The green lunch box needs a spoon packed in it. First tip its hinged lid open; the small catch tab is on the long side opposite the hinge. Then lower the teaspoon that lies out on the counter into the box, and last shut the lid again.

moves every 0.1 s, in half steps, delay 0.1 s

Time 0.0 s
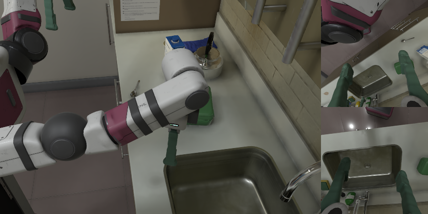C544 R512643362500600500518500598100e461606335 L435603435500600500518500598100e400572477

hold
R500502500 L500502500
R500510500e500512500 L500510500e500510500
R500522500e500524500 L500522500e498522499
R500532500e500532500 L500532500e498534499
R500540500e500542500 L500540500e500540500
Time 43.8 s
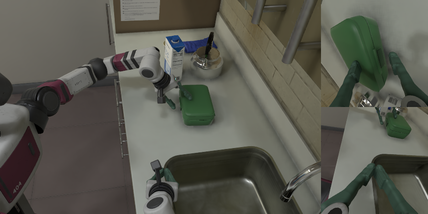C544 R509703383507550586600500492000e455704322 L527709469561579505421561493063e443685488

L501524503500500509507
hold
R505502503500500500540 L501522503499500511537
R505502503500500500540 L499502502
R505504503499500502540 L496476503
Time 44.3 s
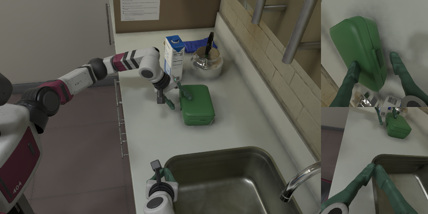C544 R509703383507550586600499492000e455704322 L527709469560580505420560494070e443685488

R503502502499500502540 L473452494
R498498499500500500540 L445438483
R495496497501500498540 L434430470
R497498498501500498540 L436428460
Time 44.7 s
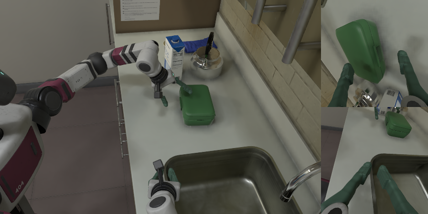C544 R510704383507550586600500492024e455704322 L519699467557582505419558493100e439674491

R501500498500500500540 L437430456
R503502499500500500540 L442434456
R500500500500500500540 L450442463
R498500499500500500540 L460454473
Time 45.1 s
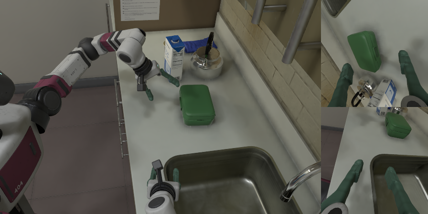C544 R510704383507550586600500492055e455704322 L508685458557582505418558493100e435663492

R500500500500500500536 L478476486
hold
hold
hold
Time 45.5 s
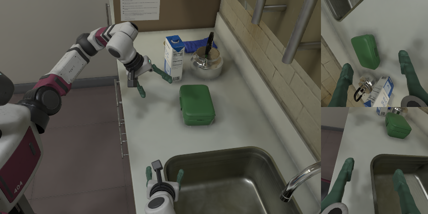C544 R510704383507550586600500492091e455704322 L502679455557582505418557493100e435660492

hold
L498498499
hold
hold
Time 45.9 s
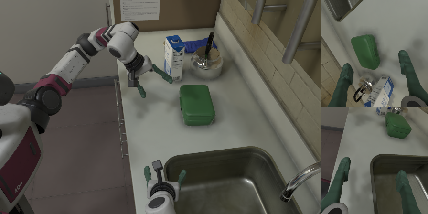C544 R510704383507550586600500492100e455704322 L502679455557582505418557493100e435660492

hold
hold
hold
hold
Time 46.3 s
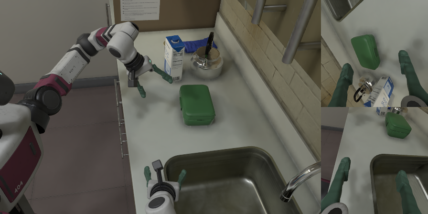C544 R510704383507550586600500492100e455704322 L502679455557582505418557493100e435660492

hold
hold
hold
hold
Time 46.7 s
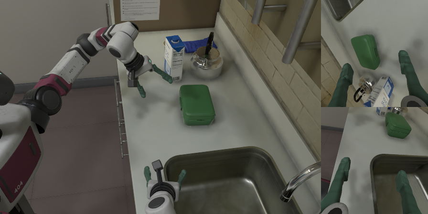C544 R510704383507550586600500492100e455704322 L502679455557582505418557493100e435660492

done
